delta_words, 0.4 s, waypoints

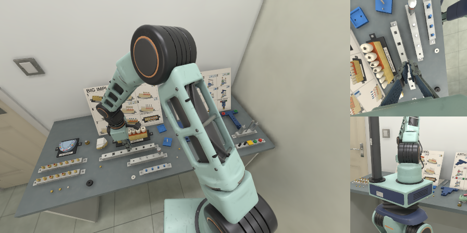R -243 635 368, 0 100 0, 26 0 -97, 7. Base. Camera 741, 0 74 67, 100 0 0

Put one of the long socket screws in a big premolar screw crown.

R left 26 up 22 away 89 tipaway 0 close 7 B500500500
